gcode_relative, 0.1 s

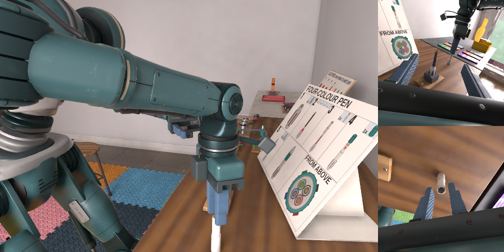R 490 -84 86, 1 0 -100, 55 -84 0, 27. L 380 183 149, 61 -80 -2, -80 -61 0, 79. Base. Camera 569 -506 377, -29 92 -28, 96 30 -1

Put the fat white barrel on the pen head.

T1 G91 G1 X-0.6 Y-0.1 Z-5.2
